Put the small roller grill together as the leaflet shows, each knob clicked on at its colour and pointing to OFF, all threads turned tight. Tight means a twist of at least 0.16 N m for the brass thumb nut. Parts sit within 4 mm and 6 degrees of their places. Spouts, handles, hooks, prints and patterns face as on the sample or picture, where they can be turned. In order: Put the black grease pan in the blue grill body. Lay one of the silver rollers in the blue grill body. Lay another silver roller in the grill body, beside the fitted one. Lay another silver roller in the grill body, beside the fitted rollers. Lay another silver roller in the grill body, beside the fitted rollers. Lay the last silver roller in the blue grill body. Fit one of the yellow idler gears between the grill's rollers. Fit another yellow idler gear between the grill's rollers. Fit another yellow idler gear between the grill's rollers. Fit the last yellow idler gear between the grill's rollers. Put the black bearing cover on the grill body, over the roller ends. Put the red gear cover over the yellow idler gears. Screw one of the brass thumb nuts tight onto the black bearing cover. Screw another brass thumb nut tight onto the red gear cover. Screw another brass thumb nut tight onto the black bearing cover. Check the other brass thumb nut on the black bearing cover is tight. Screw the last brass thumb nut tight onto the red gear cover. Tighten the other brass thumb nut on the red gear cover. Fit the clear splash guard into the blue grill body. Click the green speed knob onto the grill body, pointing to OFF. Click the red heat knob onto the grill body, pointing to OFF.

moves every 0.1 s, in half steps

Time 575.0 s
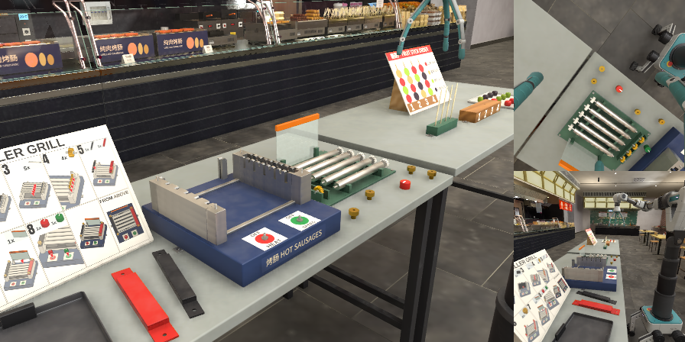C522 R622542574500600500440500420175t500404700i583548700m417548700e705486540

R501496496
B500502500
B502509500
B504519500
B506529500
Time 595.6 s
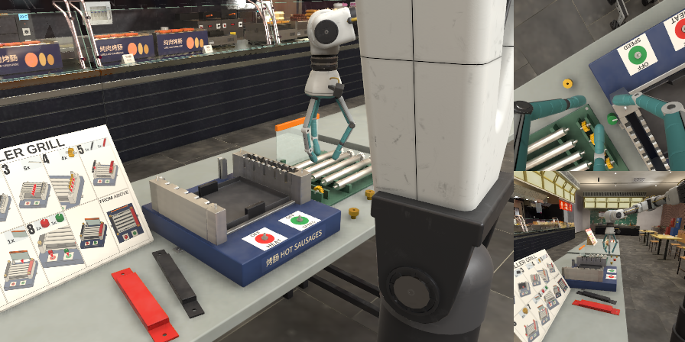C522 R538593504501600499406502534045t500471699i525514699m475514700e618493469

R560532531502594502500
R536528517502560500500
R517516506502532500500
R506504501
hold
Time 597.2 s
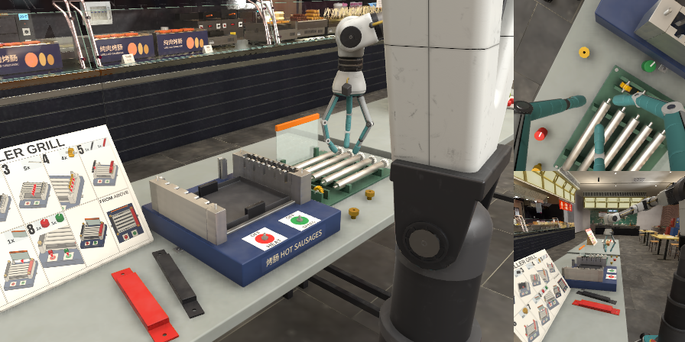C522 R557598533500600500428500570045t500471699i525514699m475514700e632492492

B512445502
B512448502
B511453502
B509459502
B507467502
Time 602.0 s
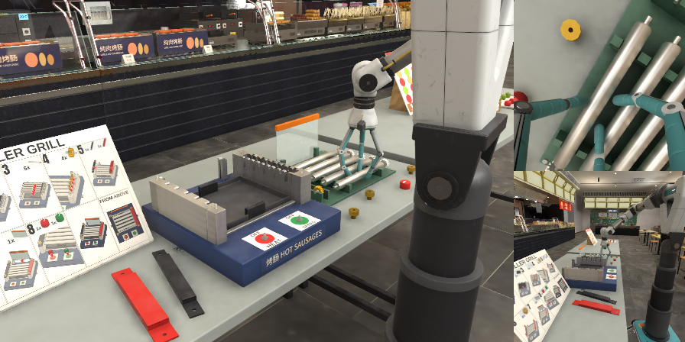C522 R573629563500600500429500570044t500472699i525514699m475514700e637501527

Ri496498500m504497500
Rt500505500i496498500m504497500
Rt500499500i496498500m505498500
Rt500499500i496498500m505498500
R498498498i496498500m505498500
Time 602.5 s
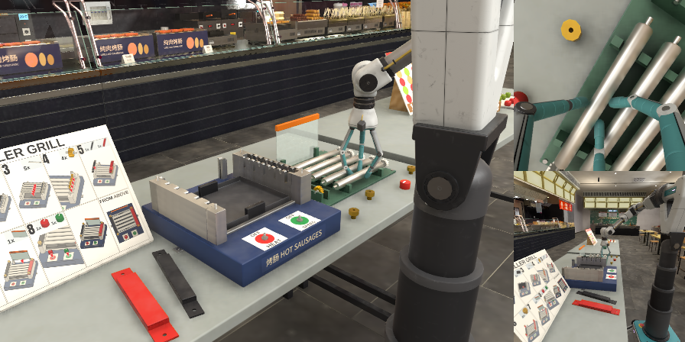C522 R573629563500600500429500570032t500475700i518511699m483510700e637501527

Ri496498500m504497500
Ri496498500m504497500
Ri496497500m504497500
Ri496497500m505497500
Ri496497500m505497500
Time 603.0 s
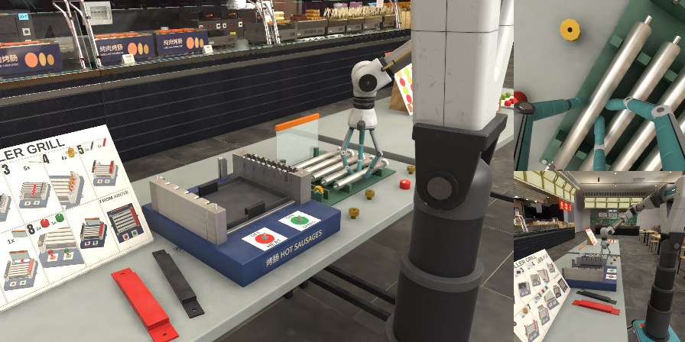C522 R572630563500600500429500570024t500474700i513508700m488507700e637501527

Ri496497500m505497500
Ri495497500m506496499
Ri495497500m506496499
Ri494496499m506495499
Ri494496499m506495499
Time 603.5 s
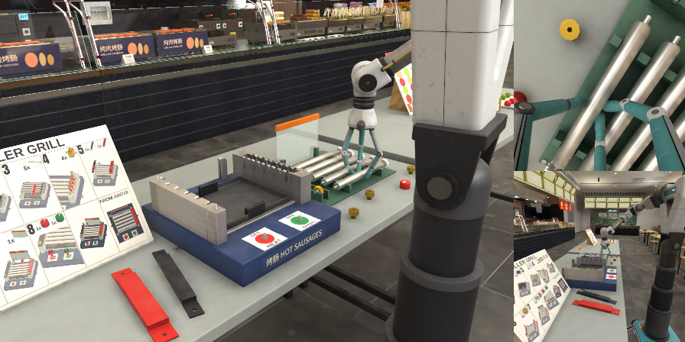C522 R572630564500600500428500570018t500473700i508506700m493506701e637501527

Ri494495499
Rt500501500i494495499
Rt500507498i492494496m510493495
Rt500514496i484489492m517488491
Rt500519494i479486488m523485488
hold
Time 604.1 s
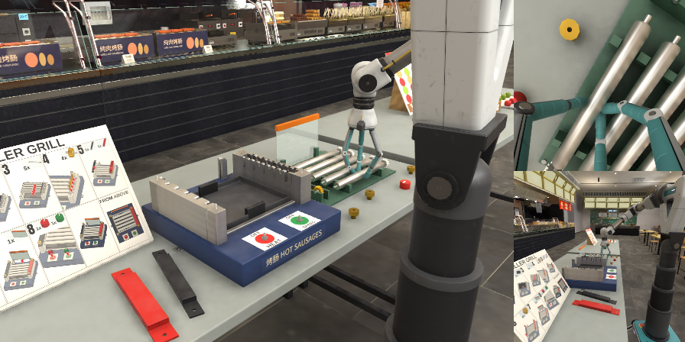C522 R572630563500600500429500570013t500475699i505505700m496505700e637501527

hold
R503476496
R501454496
R497420495
R485392490
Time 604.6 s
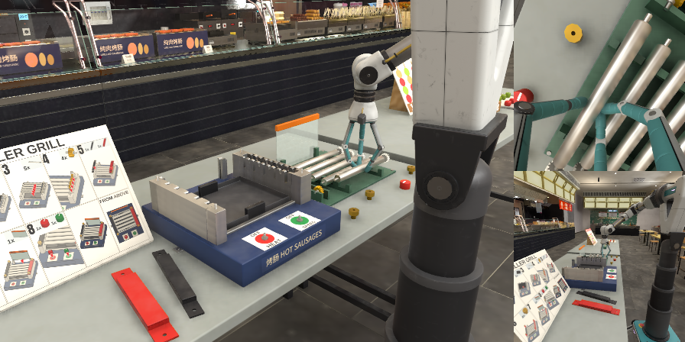C522 R572623563500600500429500570012t500475699i505505699m496505700e639499526

R461374478
R432366464
R404380450
R381396439
R362420431e429518533
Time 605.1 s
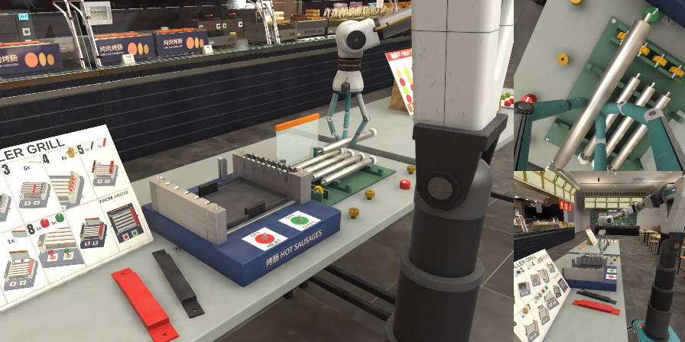C522 R557600556500600500429500570012t500475699i504505699m496505700e640496526

R353436427e408522538
R349452425
R345462422
R345472422
R343478422
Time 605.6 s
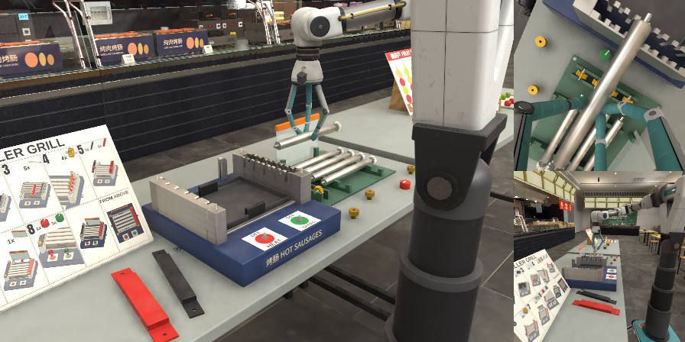C522 R527592542500600500429500570012t500475699i504505699m496505700e619501533

R341484422
R341488420e354532508
R341490420e349526499
R341494420e346520491
R343498420
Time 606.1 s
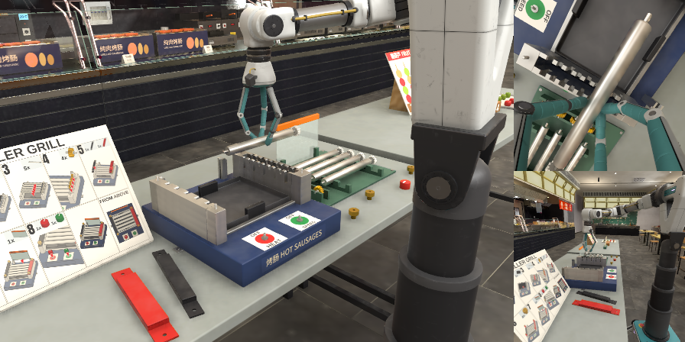C522 R496591527500600500429500570012t500475699i504505699m496505700e590507535

R343502422
R351508425
R364516431500500502500
R398524446
R432532462
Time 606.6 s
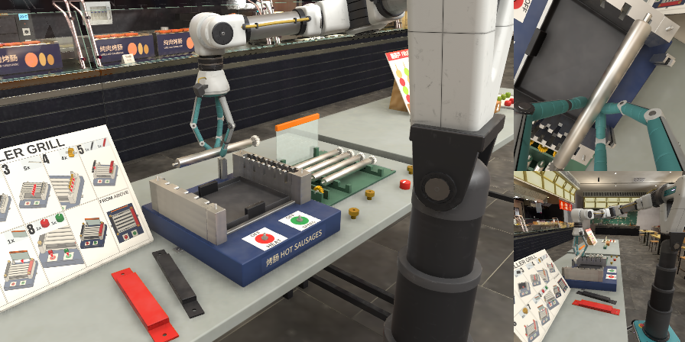C522 R469594515500600500429500570012t500475699i505505699m496505700e561512528

R467526479
hold
hold
hold
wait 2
R500506500502502498500
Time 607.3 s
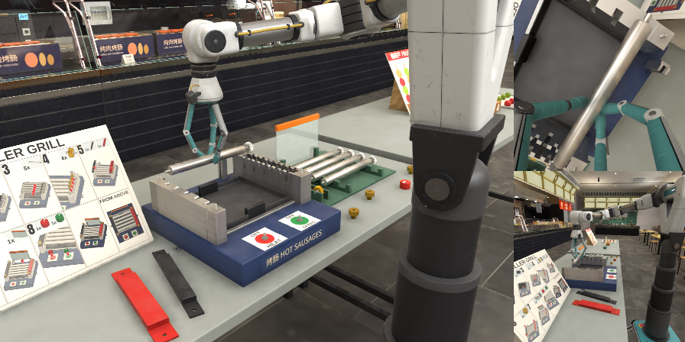C522 R467597513500600500429500570012t500475699i505505699m496505700e557514526

R500518502503502496500
R500528502
R498534500503500496500e489510490
R500540498502500498500e491514491
R500544498e493516491
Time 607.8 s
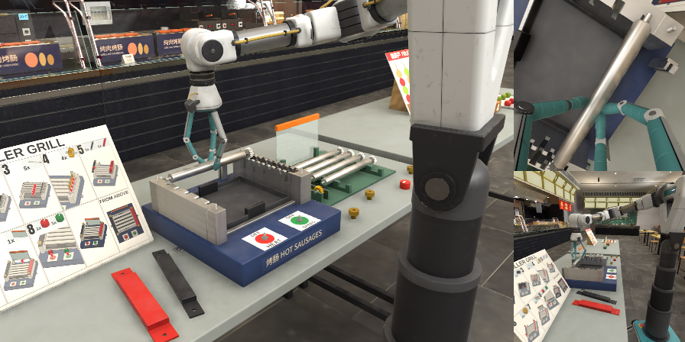C522 R466603514502600501429500571012t500475699i505505699m496505700e556516524

R500546498e495518491
R500544498
R502532498
R501516496
hold
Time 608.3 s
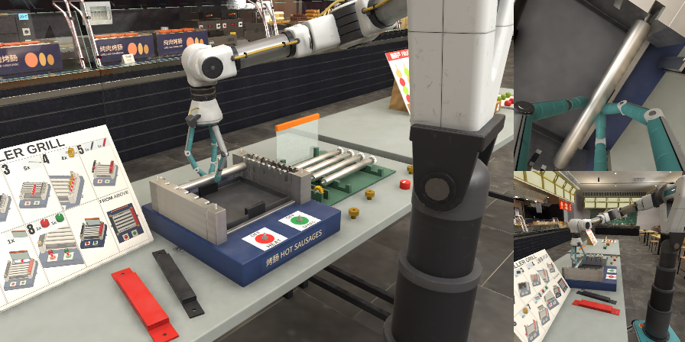C522 R467611514502600501429500571012t500475699i504505699m496505700e555519523

hold
hold
R503498496i481487490m520486489
R505498493t500513497i490492494m511491493
R507498491t500505499i506502498m494501498
R510498489t500499501i517508500m482508500
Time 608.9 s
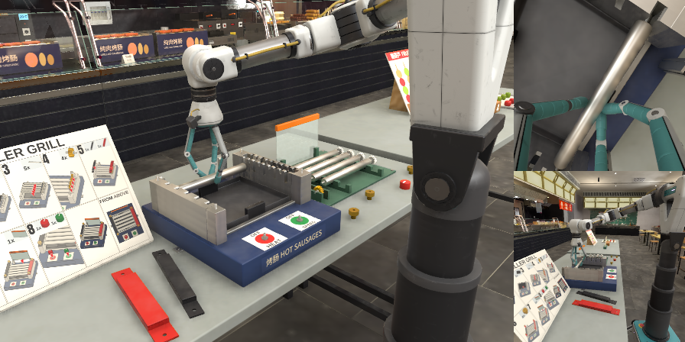C522 R467611514502600502429500571016t500475699i506507698m494507698e555519523

Rt500498501i519508501m480508501
Rt500497501i519507501m480507501
Ri509503500
Ri501500500m499500500
Ri497499500m503499500
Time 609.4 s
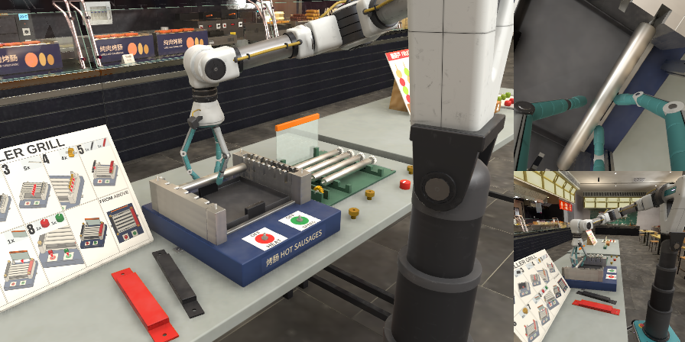C522 R468611513502600501429500571045t500473700i526514699m474515699e556519523

hold
R500494498
R500482498
R500468498
R500458498
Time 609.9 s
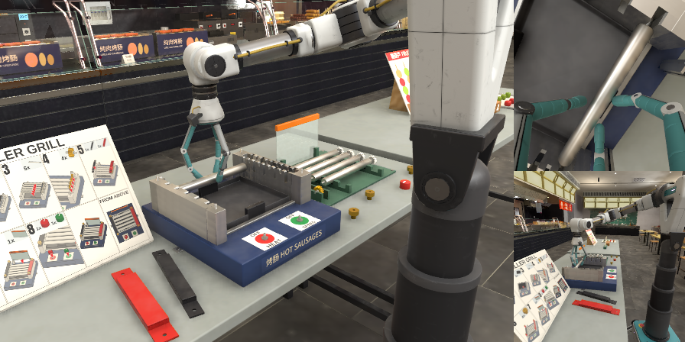C522 R468609513502600501429500571042t500473700i524514699m476514699e556519523

R501456496
R501468496
hold
hold
hold
R500496498
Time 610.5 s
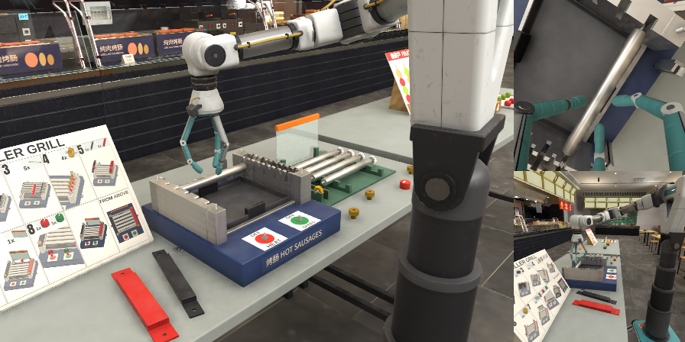C522 R468604513502600501429500571042t500473700i524514699m476514699e556517524

hold
R502492498t500498500i501501500m499500500
R510476501
R523456509
R554444530i501500500
R588444550e591466543
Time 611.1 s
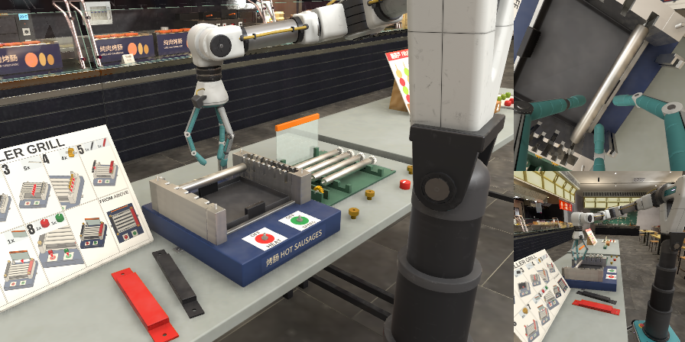C522 R472598516502600502429500571045t500471700i525515699m475514699e560515527

R618458569e621468547
R634472579e637470543
R642488582498500500500e645478534
R646496585e644474526
R646504585
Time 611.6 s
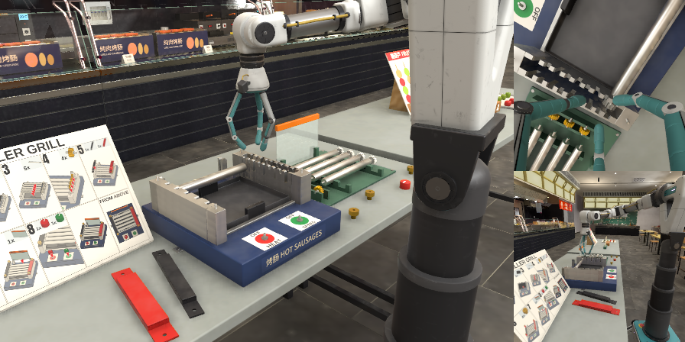C522 R498595532501600501429500571045t500471700i525515699m475514700e585509535

R646508585500500500500
R646512583
R646516583
R646520583
R646524585500500500500
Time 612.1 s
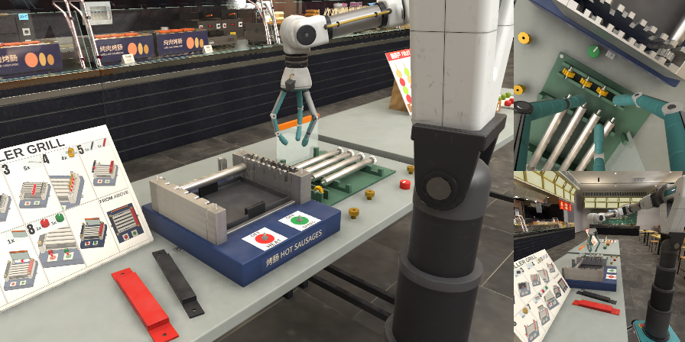C522 R526598548501600501429500571045t500471700i525515699m475514700e612504535

R644530584
R642538582
R638550580500500500500
R635562577
R620580569
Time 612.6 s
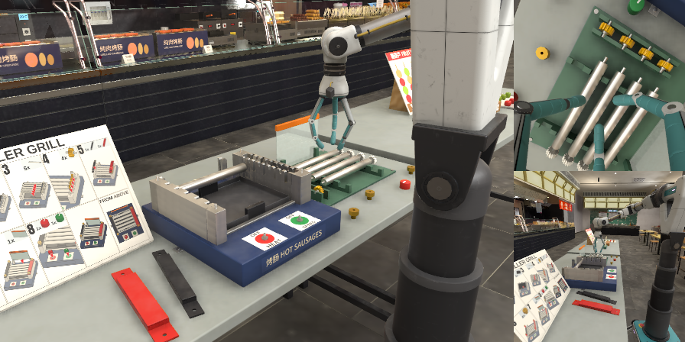C522 R553608564500600500429500571045t500471700i525515699m475514700e630500530

R601596558
R569600538e496516499
R541596522
R517578508
R506560501
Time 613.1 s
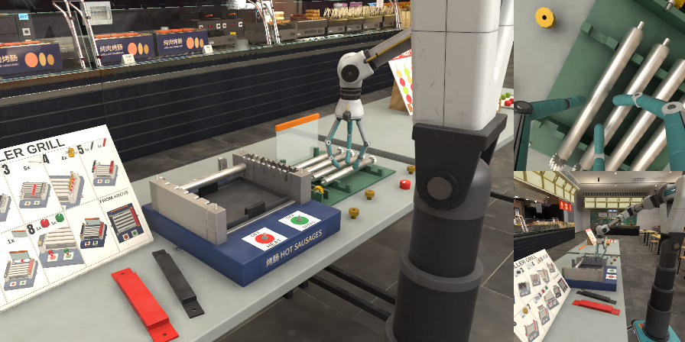C522 R564626571501600500429500571045t500471700i525515699m475514700e631503529

R502536498
R501518496
hold
hold
hold
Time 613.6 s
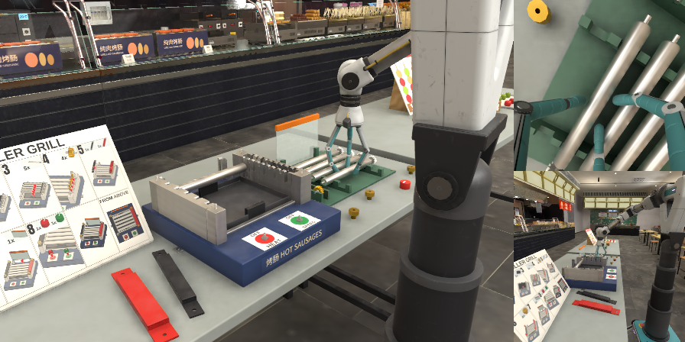C522 R565630571501600500429500571045t500471700i525514699m475514700e629505530

hold
Rt500506500i496498500m505498500
hold
Rt500506500i496498500
Rt500500499i496498500m504497500
Ri496498500m504497500
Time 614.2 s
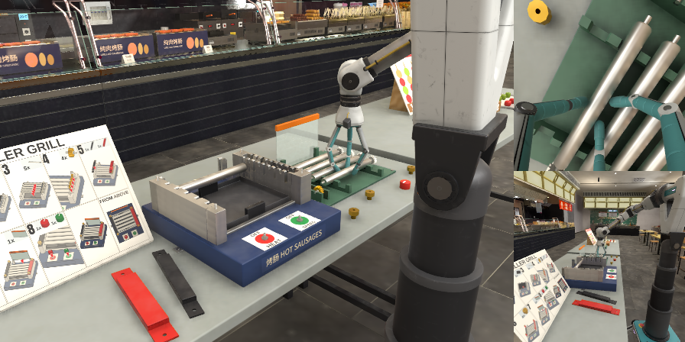C522 R565630571501600500429500571034t500474700i520511699m481511699e629505530

Ri496498500m504497500
Ri496498500m504498500
Rt500499500i496498500m504498500
Ri496498500m504498500
Ri496498500m504498500
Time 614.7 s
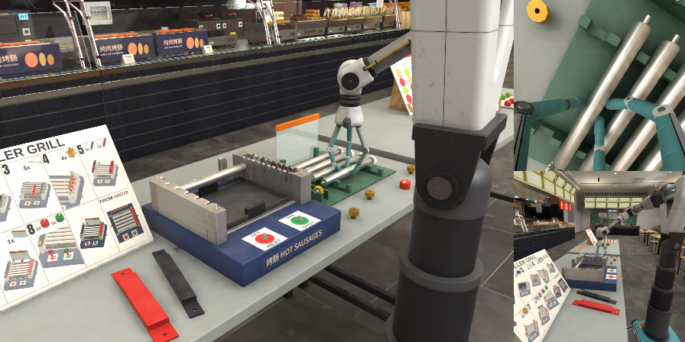C522 R564630571501600500429500571026t500473699i514508699m487508700e629505530

Ri497498500m504497500
Ri497498500m504497500
Ri496498500m505497500
Ri496498500m505497499
Ri496498500m505497499
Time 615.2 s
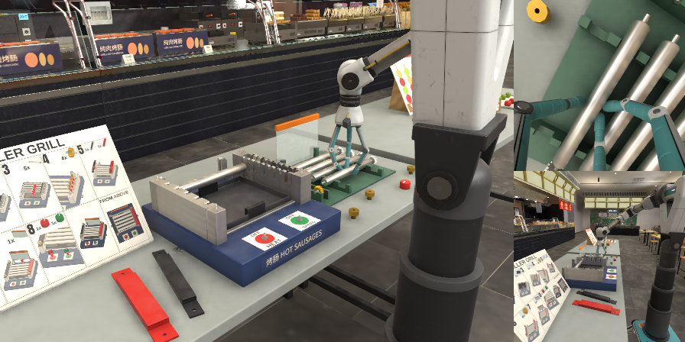C522 R564630571501600500429500571019t500472699i509506700m492505700e629505530

Ri496497500m505496499
Ri496497500
Ri495497500m505496500
Ri495496499m505496499
Rt500504499i495496497m506496497
Rt500511497i488492493m513491493
Rt500517495i481488490m520487489
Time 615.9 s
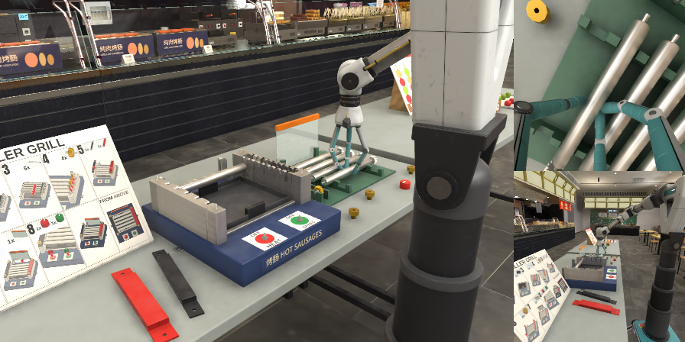C522 R564630571501600500429500571014t500472699i505504699m495504700e629505530

Rt500517495i480487490m521487489
hold
hold
R503478496
R501456496
